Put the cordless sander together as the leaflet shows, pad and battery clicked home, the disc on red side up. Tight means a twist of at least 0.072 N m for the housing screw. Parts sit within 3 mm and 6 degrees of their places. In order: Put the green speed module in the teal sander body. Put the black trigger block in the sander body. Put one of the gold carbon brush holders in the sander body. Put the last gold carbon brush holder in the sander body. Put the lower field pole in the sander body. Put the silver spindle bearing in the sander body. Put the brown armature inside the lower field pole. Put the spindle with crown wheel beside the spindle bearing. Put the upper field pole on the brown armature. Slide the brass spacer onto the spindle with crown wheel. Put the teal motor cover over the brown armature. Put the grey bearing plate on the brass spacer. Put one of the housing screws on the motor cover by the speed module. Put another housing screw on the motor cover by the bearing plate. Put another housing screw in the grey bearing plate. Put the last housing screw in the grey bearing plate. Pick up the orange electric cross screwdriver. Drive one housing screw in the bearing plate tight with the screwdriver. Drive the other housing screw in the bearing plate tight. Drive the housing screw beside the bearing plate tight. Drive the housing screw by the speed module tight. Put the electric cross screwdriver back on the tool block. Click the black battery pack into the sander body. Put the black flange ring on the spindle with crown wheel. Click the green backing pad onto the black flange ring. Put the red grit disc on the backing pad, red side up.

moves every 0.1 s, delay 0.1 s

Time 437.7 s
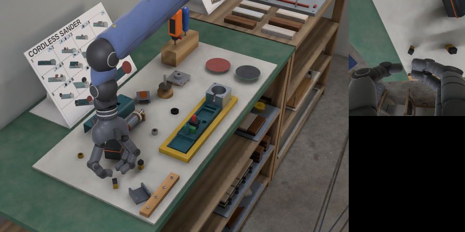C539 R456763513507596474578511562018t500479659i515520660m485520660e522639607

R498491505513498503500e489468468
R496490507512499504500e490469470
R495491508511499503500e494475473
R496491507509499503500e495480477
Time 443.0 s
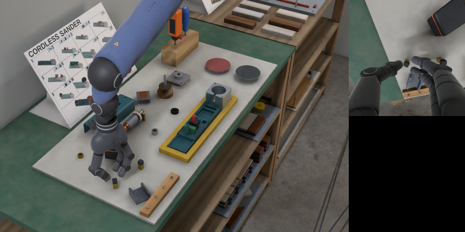C539 R454768518501600499576500566019t500478676i515521678m485520678e518629590

R501508499
R501506499
R501504499
R501503499
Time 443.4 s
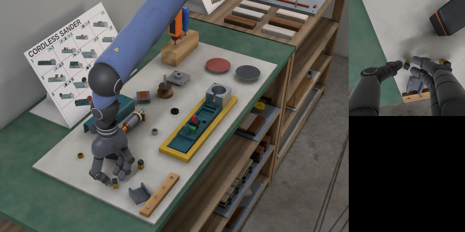C539 R454772518501600499576500566019t500478676i515521678m485520678e518632588

hold
hold
hold
Rt500508500m500493500
hold
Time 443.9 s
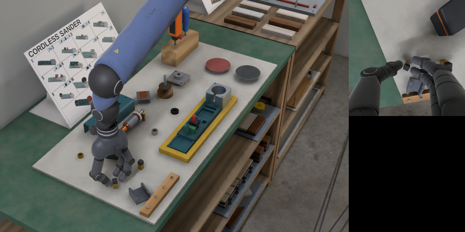C539 R454773518501600499576500566019t500479676i515521678m485520678e518632588

hold
Rm500496500
Rt500503500m500494500
Rt500504500m500492499
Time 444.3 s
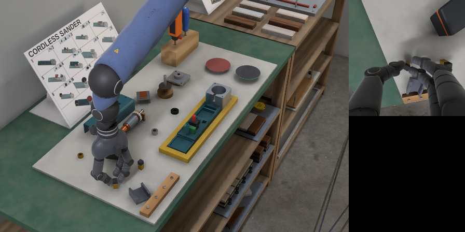C539 R454773518501600499576500566010t500485677i515521678m485515679e518632588

Rt500505500m500491499
Rt500506499m500490497
Rt500507498m500489496
Rt500507496m500489494
hold
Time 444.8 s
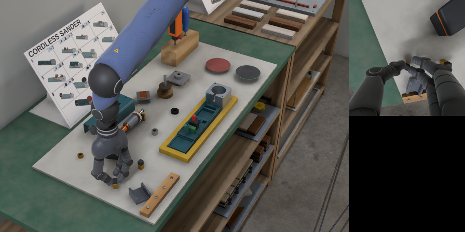C539 R454773518501600499576500566009t500485678i515521678m485513680e518632588

hold
R501498499
R501496499
R501493499
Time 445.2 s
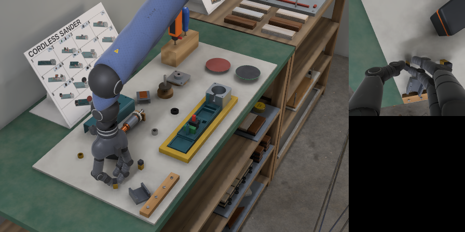C539 R454773518501600499576500566009t500486677i515521678m485513678e518632588

R501491499
hold
hold
hold
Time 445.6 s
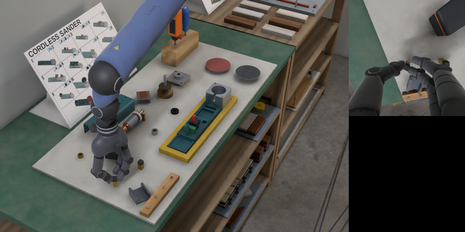C539 R454770518500600499575500566009t500486677i515521678m485513678e518631589

hold
R501485500
R503469501
R508453506500502500500
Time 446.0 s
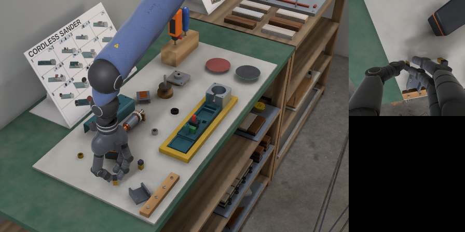C539 R454767518500600499576500566009t500486677i515521678m485513678e518630589

R517450512500503500500
R526455523499506501500
R536469532498508501500e511479557
R543484539498510501500
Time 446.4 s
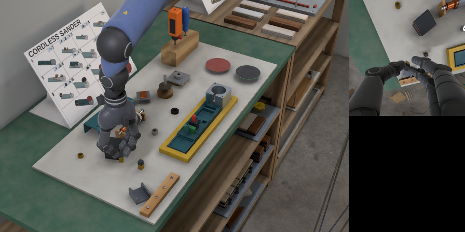C539 R463748527498600498580503560009t500486677i515521678m485513678e521614610

R546494542497512501500
R547499542497514502500
R547500542497514502500
R548500541497514503500e528503559
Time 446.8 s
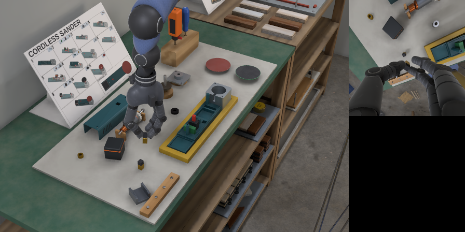C539 R482746545493600495590509544009t500486677i515521678m485513678e530614638

R547500540498515503500
R547499541498515503500
R546500541498515503500
R545499541498514503500
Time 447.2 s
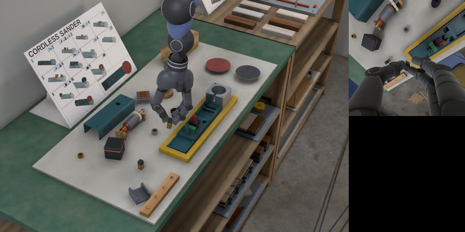C539 R498746560487599494595514526009t500486677i515521678m485513678e540615655

R546499541499513503500e539504548
R546502540499512503500e540502545
R545508539499511503500
R538523533500509502500
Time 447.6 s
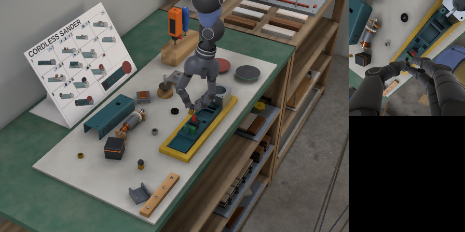C539 R516747578480598494598520507009t500486677i515521678m485513678e556616675

R529537525500506501500
R516538514
R506527505
R502514500
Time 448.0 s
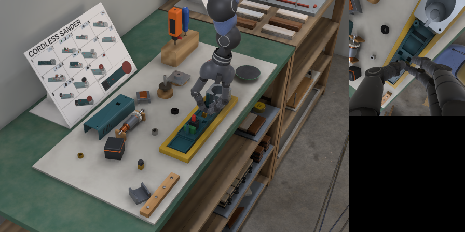C539 R526761587479598495598521500009t500486677i515521678m485513678e568628685

hold
hold
hold
R501499499
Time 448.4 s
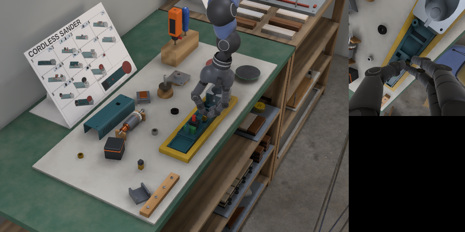C539 R526763588478598496598522500009t500486677i515521678m485513678e569628685

R500501500498499500500e506498504
R500502501497498499500e511500509
R500501501
R501500499
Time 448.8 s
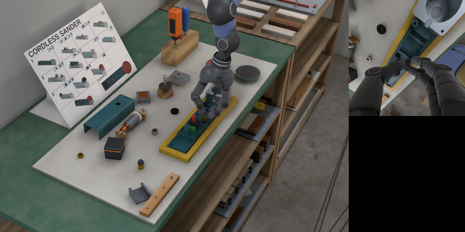C539 R526764588480598493598521502009t500486677i515521678m485513678e571628687

R501501498499500500500
hold
R502500499
R503499500
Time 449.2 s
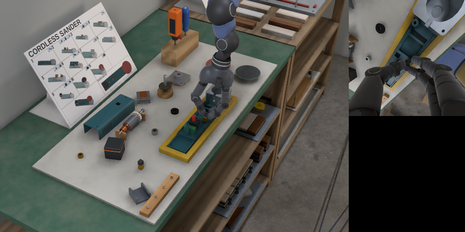C539 R526764588480598492598521501009t500486677i515521678m485513678e571629687

R503499500
R502499500
R500500498501500497500
R498499498502500494500
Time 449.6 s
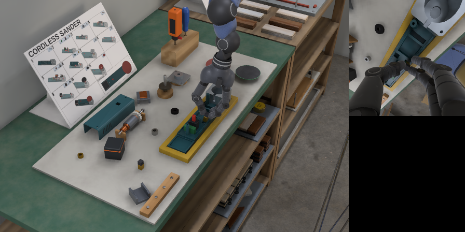C539 R527765588481598492598519501009t500486677i515521678m485513678e571629687

R495499497503500491500
R495499497503500489500
R495499497503500489500
R496499497503500490500
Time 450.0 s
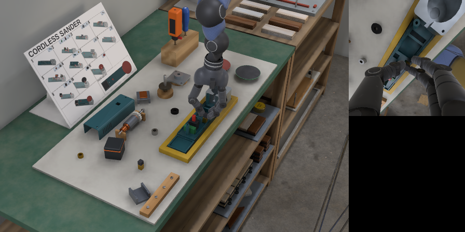C539 R526765588493600495600507502009t500486677i515521678m485513678e565627682

R498499498502500494500
R499499499
hold
hold
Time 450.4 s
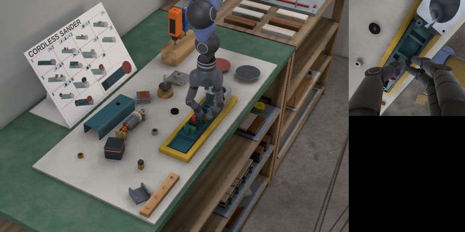C539 R525765588500600497600500502009t500486677i515521678m485513678e560626678

Rt500490500m500505500
Rt500483499m500509500
Rt500484498m500512500
R501499499t500490499m500506500
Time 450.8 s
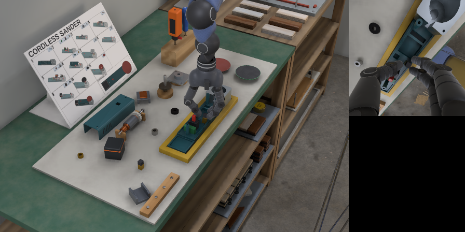C539 R525765588500600497600500502020t500477675i515521678m485519678e559626677

Rt500494502m500499500
Rt500502504m500495500
hold
Rm500497500
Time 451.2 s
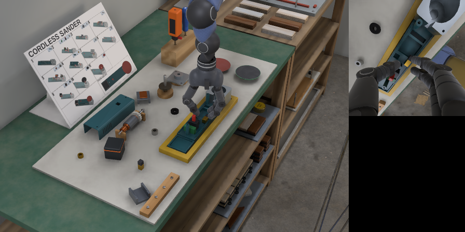C539 R524764588500600497600501502024t500474677i515521678m485519678e560626678

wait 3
R502500499
R502498499
R502494499
R502490498
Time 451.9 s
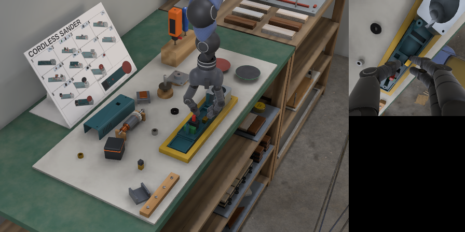C539 R524764588500600497600500502023t500474678i515521678m485518678e560626678

R501491498
hold
Rm500501500
hold
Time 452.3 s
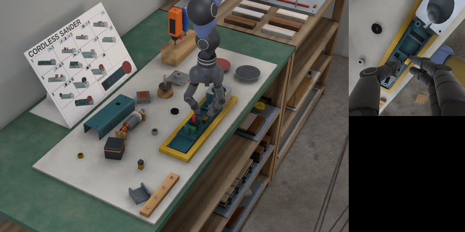C539 R525762587500600497600500502023t500474678i515521678m485518678e560624678

hold
R501499499t500491503i500510503m500510503
Rt500469506i500532506m500533506
Rt500449502i500549504m500554504
Rt500450497i500558497m500555498
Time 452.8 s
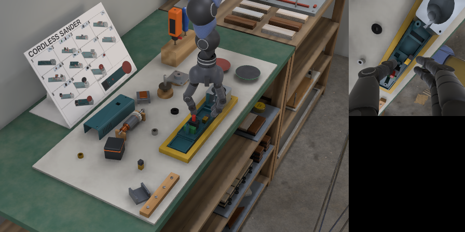C539 R525762588500600497600500502081t500445684i515549684m485549685e560624678

Rt500464493i500541494m500541494
Rt500481494m500523494
hold
hold
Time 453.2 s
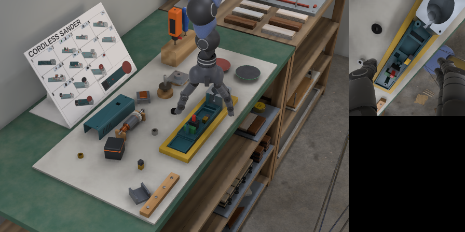C539 R525762588500600497600500502152t500410677i515589679m485589679e560624678

R501495499502507499500t500503499i500497499m500497499e496495497
R501492498503514498500t500512500i500489500m500488500
R500488497504522498500t500512500i500489500
R500487498504527497500t500511500i500489500m500489500
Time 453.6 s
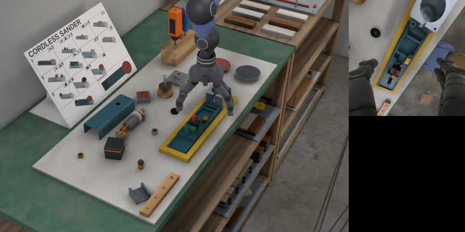C539 R525760587502600499599498489142t500417677i515582679m485582679e558623677

R500487499505530497500t500507499i500490499m500490499
R501489500504530496500t500506499i500490499m500490499e493498492
R501489499504530495500t500505500i500490500m500489500
R501488499503530495500t500506500i500488500m500488500
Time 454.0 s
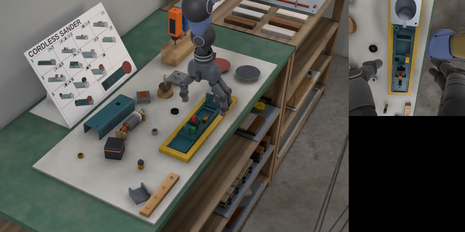C539 R525755588508600504582495443117t500427676i515567678m485567678e555622673

R501490499503529495500t500507500i500488500m500488500
R501490500502530494500t500509500i500489500m500488500e500498500
R501490499501530494500t500509500i500488500m500488500e498487499
R501490500501530494500t500509500i500488497m500488496
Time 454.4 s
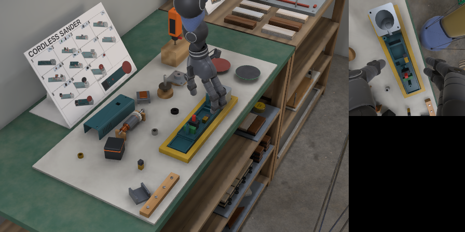C539 R525751588517599501550492414093t500437677i515553678m485553678e555619673

R502490501500530495500t500509500i500488492m500488491e508495509
R503491503499530494500t500509500i500488485m500487484
R504493503499530495500t500509500i500488485m500488486
R506497503498530495500t500512493i500489490m500489491
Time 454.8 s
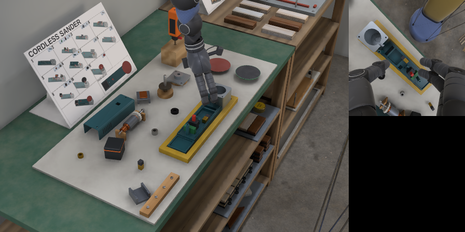C539 R526748589523597493514489402068t500447677i515538667m485537666e558618676

R505499504497530495500t500512488i500489496m500490497
R505503504497530495500t500512484i500494499m500494499
R504506503496531496500t500511488i500495500m500495500e532525524
R504507501496530496500t500509494i500495500m500495500e534523524
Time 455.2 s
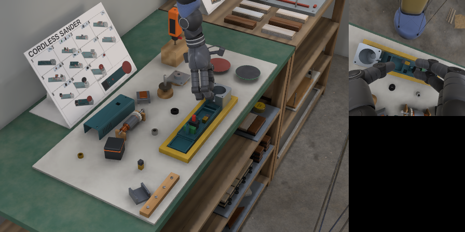C539 R528749590523595478465487407039t500464661i515527660m485526660e571626687

R504508502495530497500t500507498e536520524
R503507501495530498500t500506500
R503508501495530498500t500505500
R503508500494530499500
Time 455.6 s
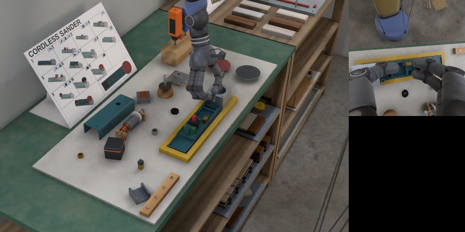C539 R528753591515592463429484432027t500473659i515522660m485522660e585634696

R503509500494530500500t500506497i500496498m500496498
R504509500494531500500t500501499i500499499m500499499e544514520
R504509500494531501500t500505498i500495498m500495498e544513518
R503510500494530502500t500500502i500502501m500502501e543513516
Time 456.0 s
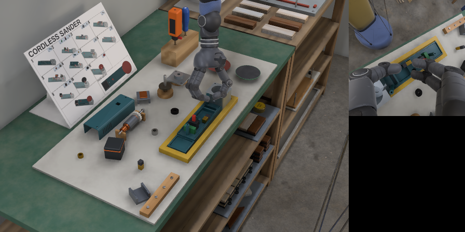C539 R529756591500589454408481465021t500476657i515520659m485520659e597639702

R503511499494530502500
R503512499494529503500
R503513499496522503500
R503512499498513502500
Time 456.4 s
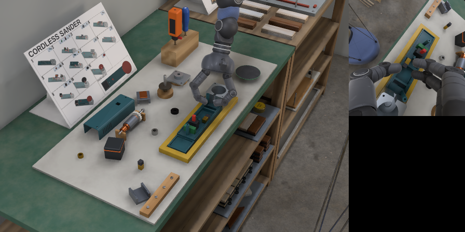C539 R529761592478585452403478506022t500477659i515522660m485522660e613645707

R501507498499506501500
hold
R501500499500500501500
R501499499
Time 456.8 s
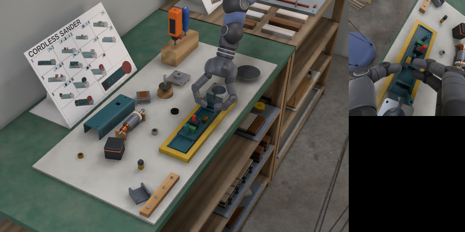C539 R529764591473584453404477514023t500477659i515522660m485522660e617648708

hold
hold
hold
R500500498
R500502497
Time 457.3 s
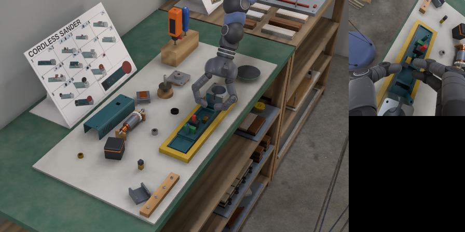C539 R529764591473584453404477514023t500477659i515522660m485522660e617648708

R500503496
R499503496
R499503496500501500500
R499504496
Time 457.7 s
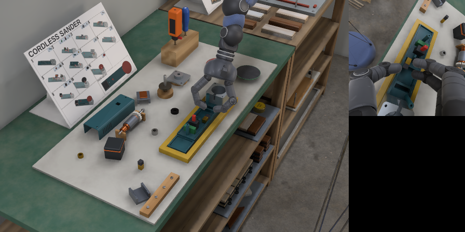C539 R528766590473584453404477514023t500477659i515522660m485522660e616649707

R500504496
R499504496
R499504496
R499504496
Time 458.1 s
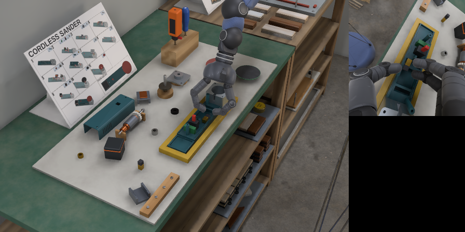C539 R528768589473584453404477515023t500477659i515522660m485522660e614651706

R499504496500501500500
R499503496e497500499
R500503497
R500503499
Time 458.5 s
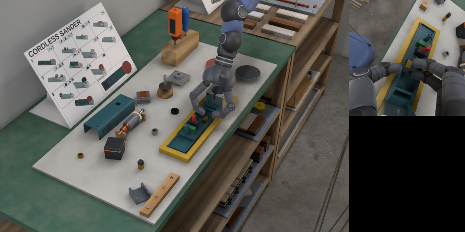C539 R527770588472584453404477516023t500477659i515522660m485522660e613652705

R501504499
R501502499
R501501499
R500501499
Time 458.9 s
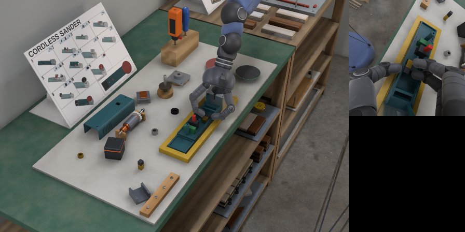C539 R527772588472584453404477516023t500477659i515522660m485522660e613653705

hold
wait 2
Rt500506499i500495500m500495500
Rt500506499
Rt500505500i500495500
